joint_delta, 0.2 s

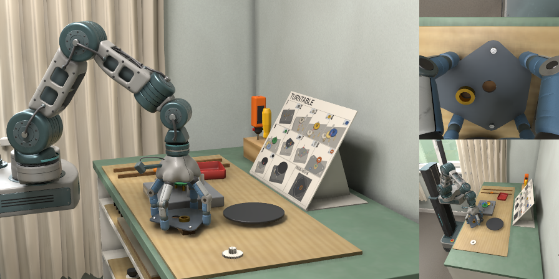R joints 92 -64 25 111 0 44 -72, 383 -335 34, 0 0 -100, 71 70 0, 128, tips 0 -71 158, 72 0 159, 0 76 158, -76 0 158. Torso joints 581. Base. Camera -41 -1891 578, 30 93 -21, 95 -32 -2

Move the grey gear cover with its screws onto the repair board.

R499500509504501486500485t501523500i465494498m504469500r532494500 B500500500
